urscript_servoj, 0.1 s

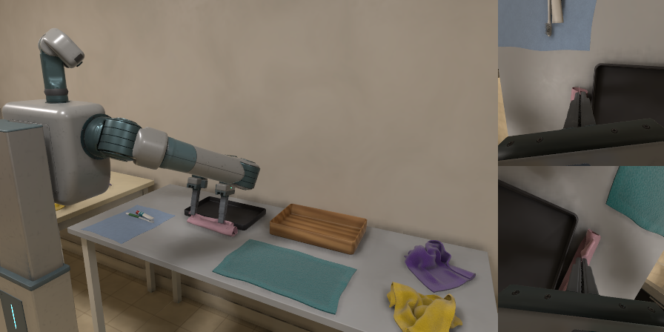R joints 63 35 -78 81 -100 94 -56, 595 -244 847, -27 0 -96, -94 -19 27, 2. L joints 75 -4 -100 52 -84 83 -23, 610 -77 845, -28 1 -96, 94 20 -27, 2. Torso joints 797. Base. Camera -642 -1046 1532, 85 45 -28, 47 -88 1
servoj([1.1082, 0.6059, -1.3651, 1.4109, -1.7395, 1.6391, -0.9827]) # right
rq_move(251) # right
servoj([1.3042, -0.0642, -1.7430, 0.9131, -1.4613, 1.4431, -0.4042]) # left
rq_move(251) # left
set_torso([0.797])
set_base([0.000, 0.000, 0.0000])

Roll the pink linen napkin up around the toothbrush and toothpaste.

servoj([1.0974, 0.6288, -1.3657, 1.4636, -1.7971, 1.5810, -0.9561]) # right
rq_move(248) # right
servoj([1.3124, -0.0378, -1.7672, 1.0003, -1.5224, 1.3789, -0.3334]) # left
rq_move(254) # left
set_base([0.000, 0.000, 0.0002])
